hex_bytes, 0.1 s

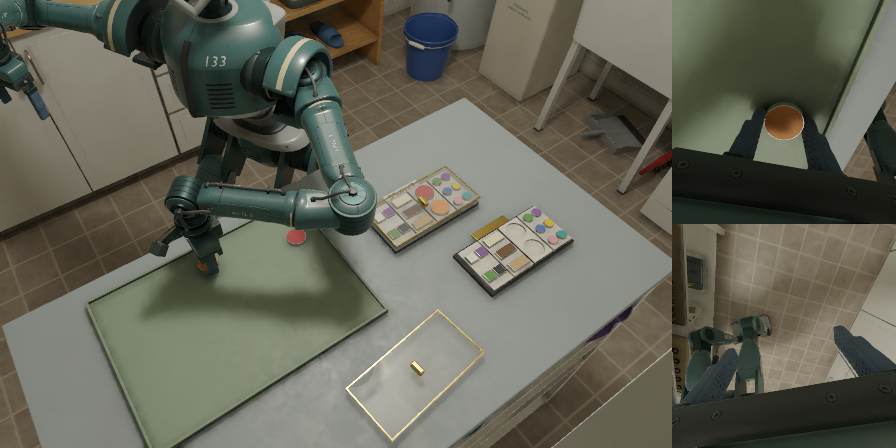R -710 788 943, 0 100 0, -88 0 47, 110. L -272 933 616, 0 100 0, -57 0 82, 44. Base. Camera 958, 0 79 61, 100 0 0

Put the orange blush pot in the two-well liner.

800800800800800800000800800800800800800AE7800800800
